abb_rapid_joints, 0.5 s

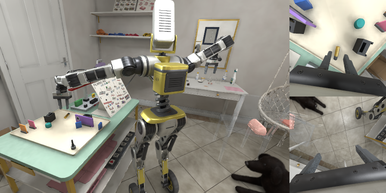R joints 29 129 -54 84 -54 78 143, 192 -649 338, 0 0 -100, 0 100 0, 110. L joints 36 72 -43 57 -104 84 142, 359 623 93, -11 4 -99, 33 94 0, 38. Torso joints 444. Base. Camera -682 446 560, 84 -40 -37, -41 -91 4
T_ROB_R: MoveAbsJ [28.9,128.9,-54.3,83.6,-53.9,77.9,142.7], vmax, fine, tool0;
T_ROB_R: g_MoveTo 110.0;
T_ROB_L: MoveAbsJ [36.4,71.8,-42.5,57.4,-104.2,83.7,141.6], vmax, fine, tool0;
T_ROB_L: g_MoveTo 37.5;
Set_torso [444.1];
Set_base [0.0,0.0,0.0];

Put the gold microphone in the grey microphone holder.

T_ROB_L: MoveAbsJ [33.5,68.0,-41.8,52.4,-101.9,75.3,139.2], vmax, fine, tool0;
